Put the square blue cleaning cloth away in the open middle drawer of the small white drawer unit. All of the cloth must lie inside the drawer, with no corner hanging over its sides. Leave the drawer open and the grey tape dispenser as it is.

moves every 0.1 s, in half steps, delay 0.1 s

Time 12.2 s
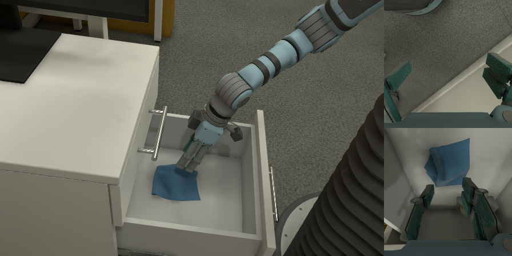C543 R516659397466594501492498400050e580583430 L606634259500600500564500423120e650594295

R536400493506498498500
R541402494507498497500
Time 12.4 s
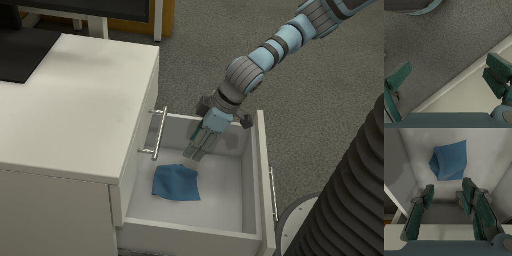C543 R520648396466594503493500400050e579578437 L606634259500600500564500423120e650594295

R542414496507498497500
R539426494506498498500
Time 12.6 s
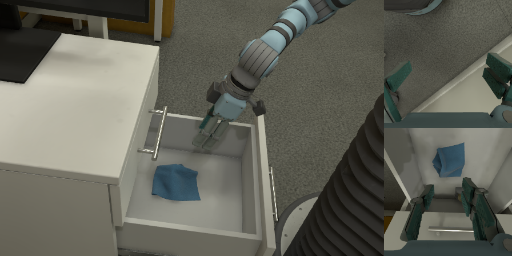C543 R523640396466594504494502400050e578575440 L606634259500600500564500423120e650594295

R534438494506498498500
R529452497
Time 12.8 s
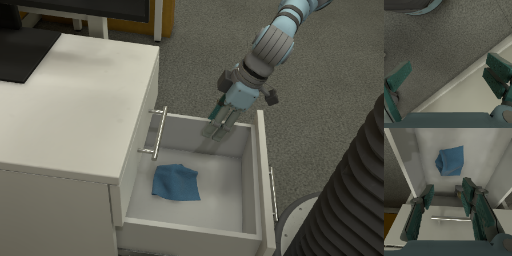C543 R529630395467594506495505400050e575568445 L606634259500600500564500423120e650594295

R520468500503500497500
R509486501
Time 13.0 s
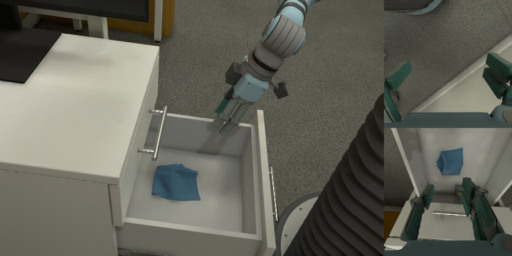C543 R531627395467594507495505400050e574566446 L606634259500600500564500423120e650594295

hold
hold
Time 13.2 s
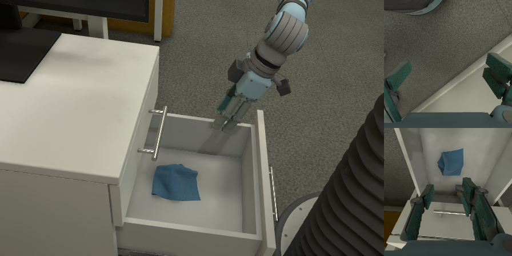C543 R531626395468594507495506400050e573564446 L606634259500600500564500423120e650594295

hold
hold
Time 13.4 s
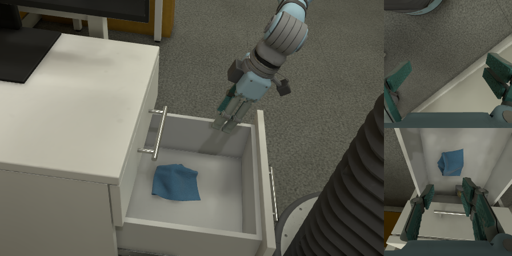C543 R531626395468594507495506400050e573565446 L606634259500600500564500423120e650594295

hold
hold
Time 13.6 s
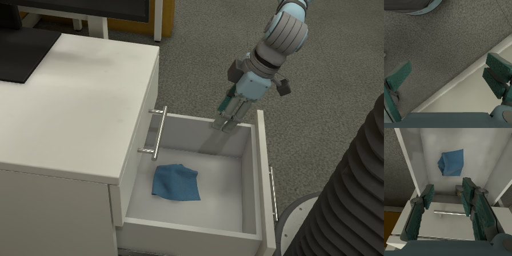C543 R531626395468594507495506400050e573565446 L606634259500600500564500423120e650594295

hold
hold
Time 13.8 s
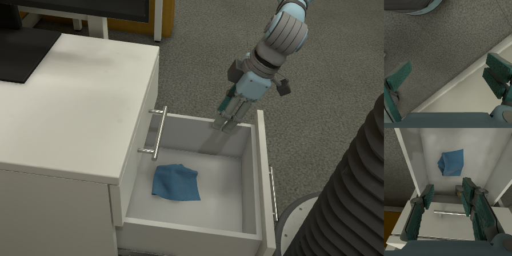C543 R531626395468594507495506400050e573565446 L606634259500600500564500423120e650594295

hold
hold
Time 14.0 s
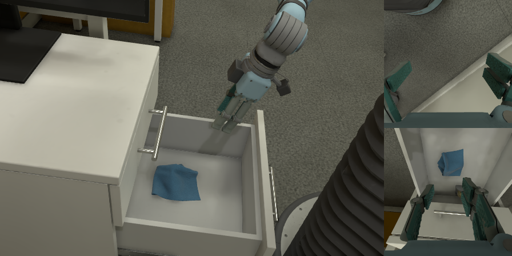C543 R531626395468594507495506400050e573565446 L606634259500600500564500423120e650594295

done
